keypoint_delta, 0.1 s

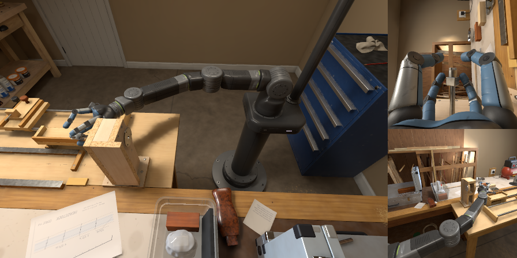R -401 499 398, -65 -4 -76, 54 68 -50, 52, tips 0 -34 146, 34 0 146, -1 35 146, -34 0 146. Camera 1560, 1 76 65, 100 -1 0

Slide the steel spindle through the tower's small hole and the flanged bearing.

R486496492490508513478506516t500500500i500500500m500499500r500500500
